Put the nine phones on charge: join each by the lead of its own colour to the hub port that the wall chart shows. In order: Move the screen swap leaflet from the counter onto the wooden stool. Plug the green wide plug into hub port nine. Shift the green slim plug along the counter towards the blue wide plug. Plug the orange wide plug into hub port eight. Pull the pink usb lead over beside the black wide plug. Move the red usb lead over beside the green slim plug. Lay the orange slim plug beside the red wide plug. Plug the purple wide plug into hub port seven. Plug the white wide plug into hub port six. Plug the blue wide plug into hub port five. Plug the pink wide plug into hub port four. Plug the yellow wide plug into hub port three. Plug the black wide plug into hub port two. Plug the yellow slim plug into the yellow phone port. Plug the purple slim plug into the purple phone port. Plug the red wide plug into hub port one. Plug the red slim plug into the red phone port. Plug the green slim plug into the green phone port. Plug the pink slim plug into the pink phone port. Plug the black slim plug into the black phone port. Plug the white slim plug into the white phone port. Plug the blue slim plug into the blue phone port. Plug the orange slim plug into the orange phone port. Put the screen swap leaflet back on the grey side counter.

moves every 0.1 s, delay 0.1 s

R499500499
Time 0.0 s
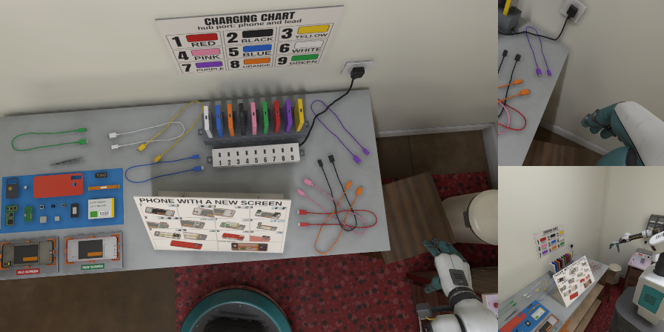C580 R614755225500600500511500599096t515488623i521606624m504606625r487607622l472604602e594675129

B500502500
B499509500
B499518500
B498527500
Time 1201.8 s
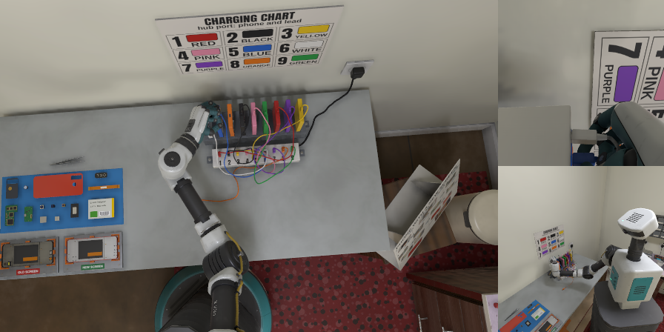C580 R478775335578555531487466593000t512538603i519557609m507545562r490543555l478542550e482759227

R499501500t506510496i501485490m500500501l500499500
Rt505513495i499483489
Rt506515493i500482487r500500501
Rt506517491i502479484
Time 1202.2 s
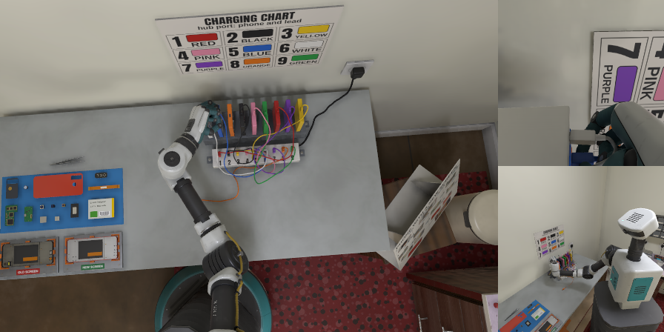C580 R478775335578555531487466593000t513538603i520557609m507546562r490543555l477542550e482759228

Rt507518491i504479484
Rt507520489i505477482
R500500499t508520489
hold
R499499499t507516492i504481486r500500499
R499499499t507511496i503485490m500500499r500501498l501501499
Rt506508498i502488492r500500499l501501500
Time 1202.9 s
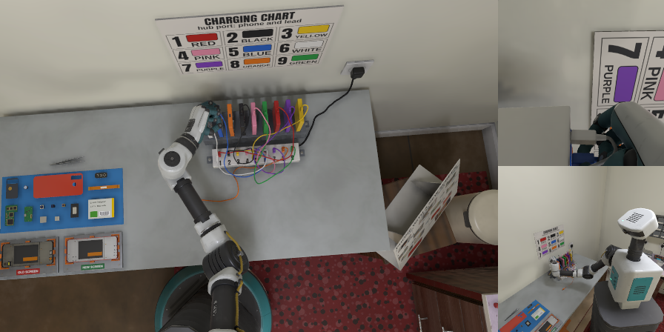C580 R478775335578555531487466593000t513538603i518557609m507546562r490544555l477542550e482759227

hold
Rl500500501
hold
hold
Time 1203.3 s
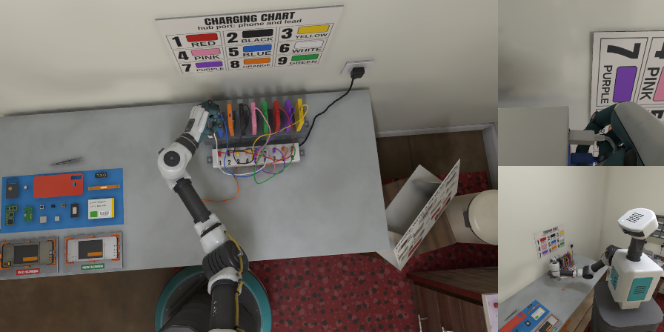C580 R478774335578555531487466593000t514537604i521557610m507546561r490543555l478543550e482759228

Rm500499501r500500501l501499501
Rt504504499i499493494m500499505r500500503l501498502
R499500499t504497502i498501497m500498508r500498507l502497504
Rt503493502i498506498m500499510r500496507l500499505
Rt504493502i499507499m500499508r500498507l500499504
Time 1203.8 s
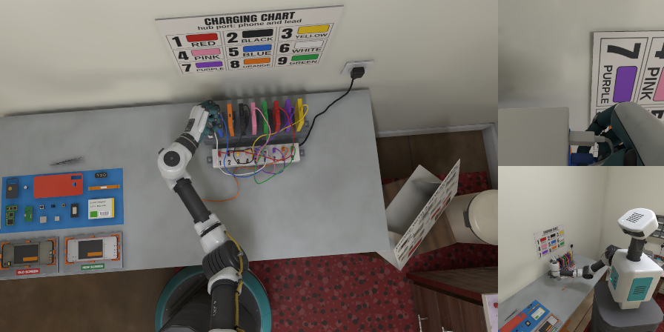C580 R478774335578555531487466593000t514536605i519558609m507544566r490543558l478540553e482759228

Rt502494501m499500506r500499505
Rt502495501r500500502l500500502
Rt503496501i499500500r500500501
Rt503497501i500499500l501500502
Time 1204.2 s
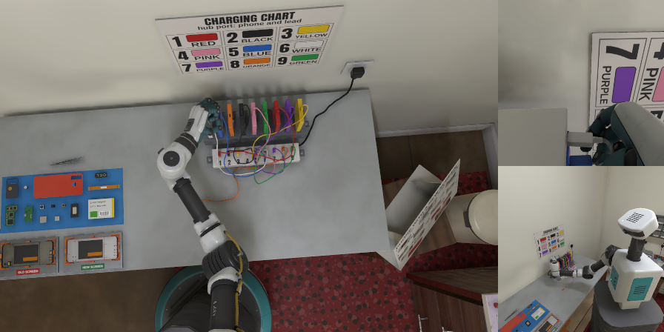C580 R478774335578555531487466593009t516530606i518565608m506543574r490540565l478539557e482759228

R500501499i500499500
R499498499
R497493498l500500501
R494487498t502499501m501501500
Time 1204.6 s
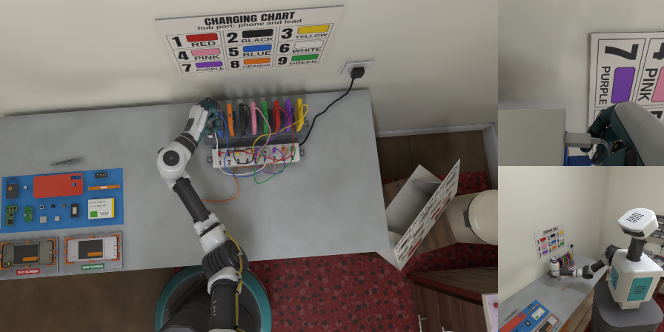C580 R478773335578555531487466593011t518528607i518564608m506543575r490540566l479539559e481759228

R490480498t500501500
R487474497t499502500
R482469495t498502499
R478469493m499500500
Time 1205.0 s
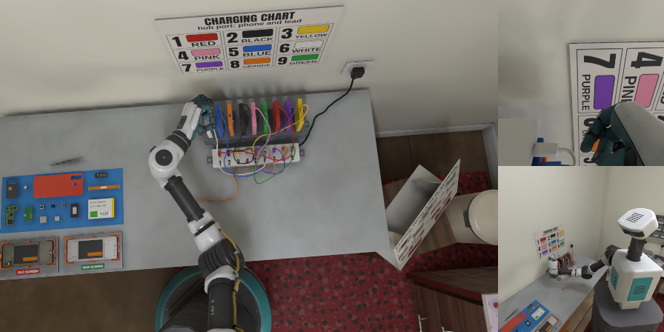C580 R473764335578555531487466593010t519529607i518564608m507544575r490540566l478539559e479758229

R476476491
R479483490
R488492493
hold
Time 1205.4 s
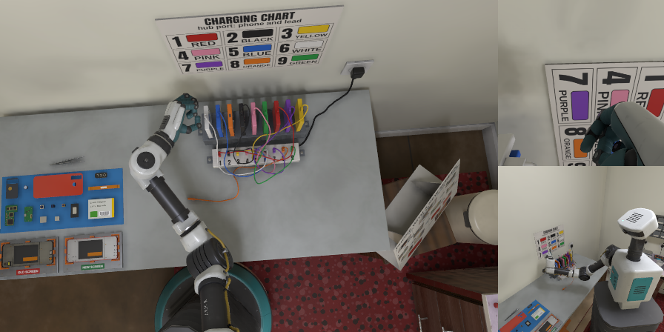C580 R464754332578555531487466593009t518530606i518564608m506544575r490540566l478539559e472757229

hold
hold
R500500499i500500501
Rt500496505i498506508
Rt500483516i497520516
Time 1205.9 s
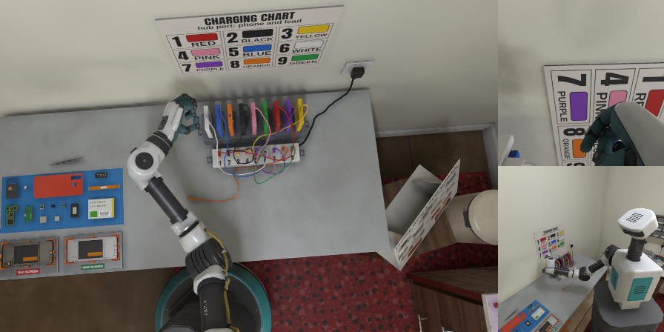C580 R464754332578555531487466593009t517530606i518564609m506544575r490540566l478539559e471757229

Rt501469518i497534515
Rt501465511i499533507
Rt498474501
Rt497487498i501507498
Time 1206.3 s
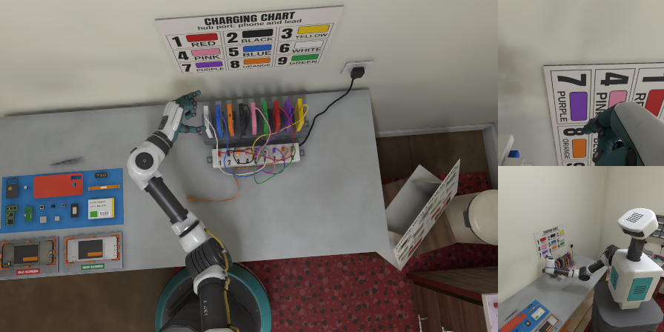C580 R464754332578555531487466593062t518496625i514602625m506544575r490540566l478539559e471757229

hold
hold
hold
R492496493499499506500t500508501i500492501
R483492486498498513500t500512501i500488501
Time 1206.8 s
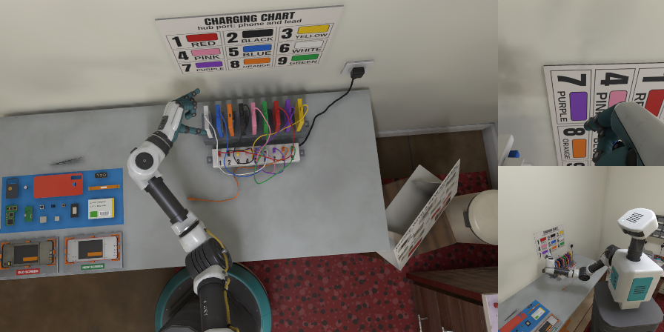C580 R464754332578555531487466593071t515488623i515603624m506544575r490540566l478539559e471757229

R475496477497496521500t500515501i500489500
R472506471495495527500t500513500
R471519465493494531500t500513500i500493499
R472527463492494533500t500513500i500488500
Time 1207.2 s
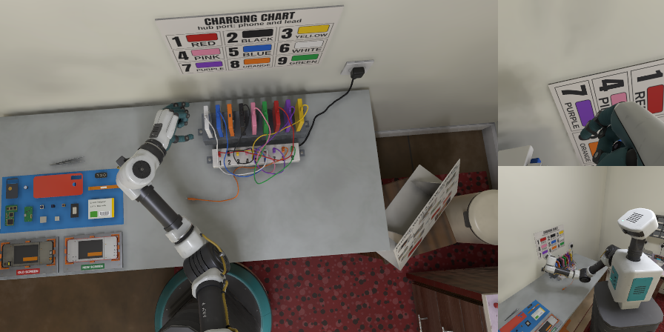C580 R454755323558575532492467594049t515503624i515590626m506544575r490540566l478539559e469759226

R472533461491493535500t500512500i500488500
R473535461490493535500t500510500i500488500
R474536461489493535500t500509500i500488500
R474536461489493535500t500508500i500488500
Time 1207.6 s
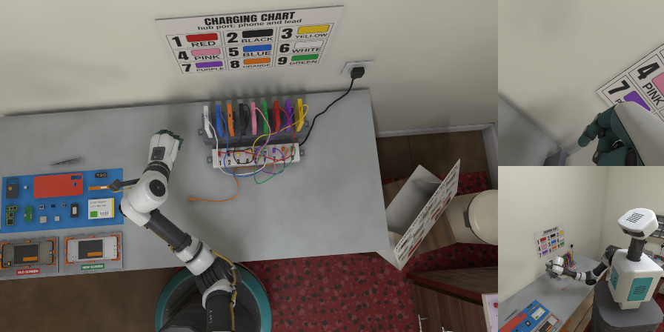C580 R441768308511596525496475597027t515518624i515577625m506544575r490540566l478539559e478766216

R477532464490494531500t500508500i500495500
R480528469490495527500t500503500i500496500
R485521477492497520500t500504500
R490514485495498513500t500507498i501490498m500500499
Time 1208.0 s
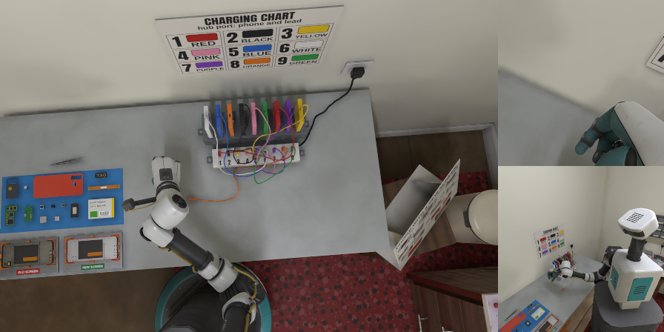C580 R429781292466594510496488599014t515527624i516567626m506544575r490540566l478539559e494770205

R495507493498499507500t500502500i500499500
R498503498499499503500i499501500
hold
Rm500500501
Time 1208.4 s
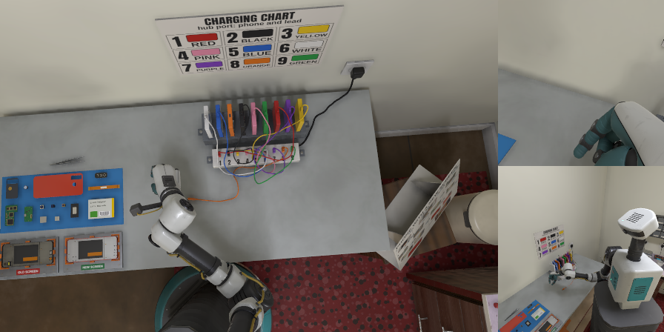C580 R426785288454589505495492600009t515530624i516563625m506544574r490540566l478539559e498770202

hold
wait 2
R499502500
hold
hold
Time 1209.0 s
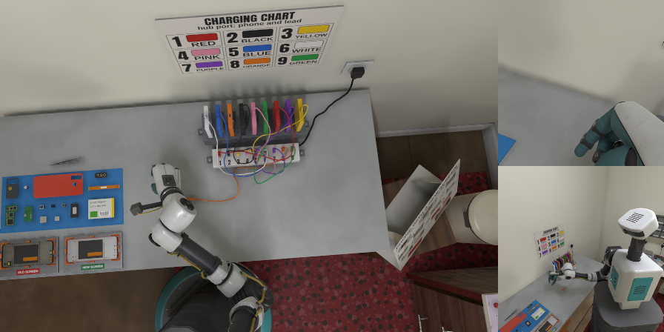C580 R426785288454589504495493600010t515529624i515565625m506544575r490540566l478539559e498770202

hold
B496500495
B483500481
B467500464
B457500453
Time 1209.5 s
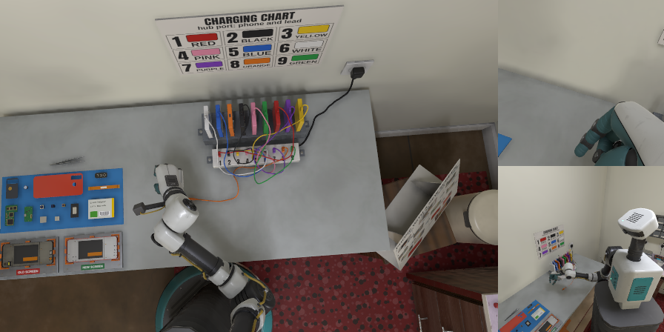C580 R430786288455589505497493600010t515529624i515565625m506544575r490540566l478539559e501770199

B456499452
B465499461
B480500477
hold
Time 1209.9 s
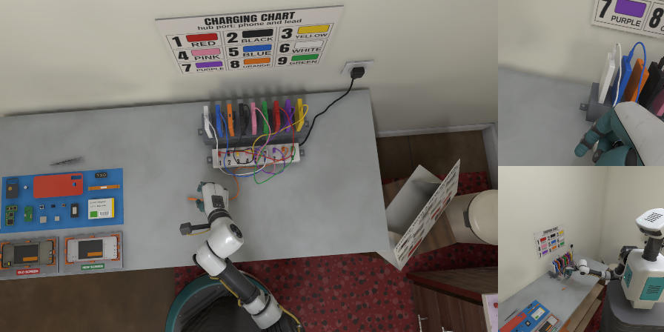C580 R463784274455589512511492599011t515529624i515565625m506544575r490540566l478539559e520770179

hold
hold
hold
hold
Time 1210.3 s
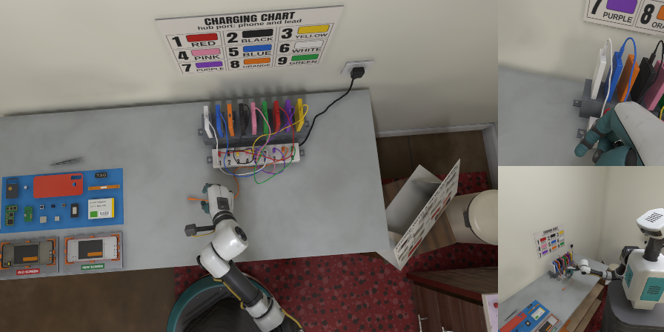C580 R464785275456589512512493599011t515529624i515565625m506544575r490540566l478539559e521770177

hold
hold
R499502499
R501510497498500504500
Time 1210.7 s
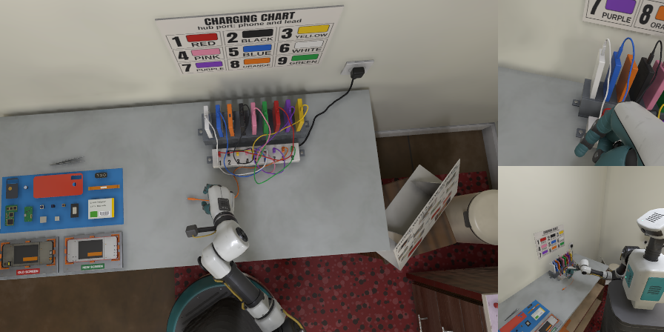C580 R465785274456589512512492599011t515529624i515565625m506544575r490540566l478539559e522770177

R502519495496499509500
R502531499494499513500
R499536504494500514500
R491535505496500509500
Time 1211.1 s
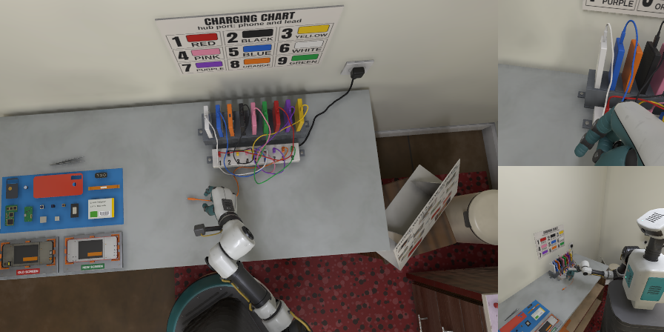C580 R465792273446584507511499599011t515529624i515565625m506544575r490540566l478539559e527769175

R483530503499500504500
R482523501500500501500
R487516500
R494508500
